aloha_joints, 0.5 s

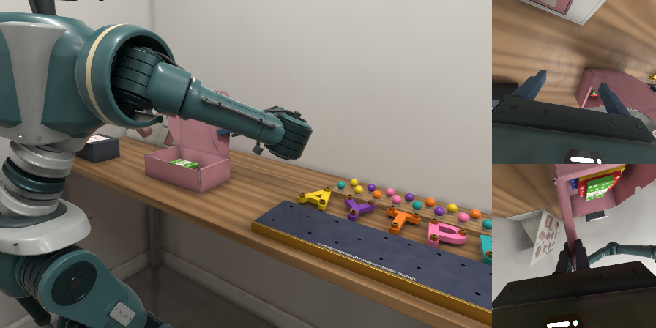R joints 61 47 -68 83 138 -57 101, 520 -101 165, 3 94 -35, -100 3 -1, 8. L joints 79 40 -71 72 97 -90 30, 558 208 164, -3 -35 -94, -2 -94 35, 100. Torso joints 402. Base. Camera -376 -691 408, 83 46 -31, 50 -86 7
[1.384, 0.696, -1.238, 1.263, 1.689, -1.565, 0.529, 0.91, 1.073, 0.817, -1.192, 1.447, 2.409, -0.997, 1.755, 0.08, 0.402, 0.000, 0.000, 0.000]

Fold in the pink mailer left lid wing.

[1.391, 0.612, -1.243, 1.222, 1.658, -1.548, 0.565, 0.91, 1.074, 0.818, -1.193, 1.451, 2.406, -0.991, 1.758, 0.07, 0.402, 0.000, 0.000, 0.000]
